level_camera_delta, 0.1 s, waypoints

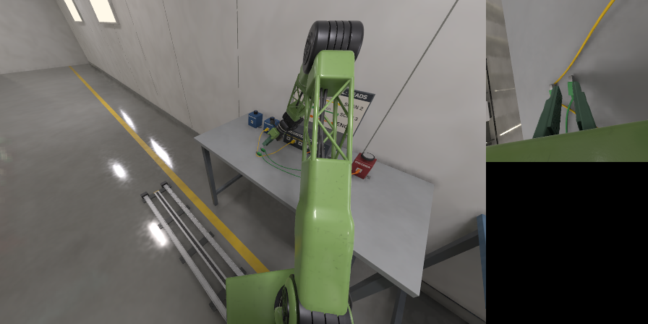R 137 610 861, -59 81 7, 62 39 68, 20. Base. Head -7 41. Camera 654, 0 66 75, 100 0 0

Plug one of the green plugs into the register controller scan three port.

R502499500498500502500 B500500500 E498500
